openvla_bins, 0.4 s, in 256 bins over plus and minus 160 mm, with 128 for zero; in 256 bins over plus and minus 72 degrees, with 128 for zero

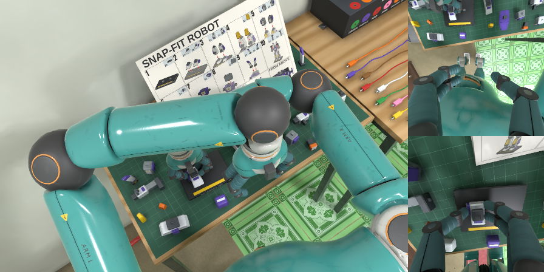R -33 99 942, 13 45 88, 91 -42 8, 25, tips 0 -21 145, 12 21 146, -12 22 146. L 103 82 653, 12 47 88, 93 -36 6, 54, tips 0 36 145, 12 -35 146, -12 -35 146. Base. Camera 898, -12 -47 -88

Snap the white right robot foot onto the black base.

128 129 130 128 128 128 21 128 128 128 128 128 128 128 128 128 128 128 128 128 128 128 110 128 128 128 128 128 128 128 128 128 128 128 128
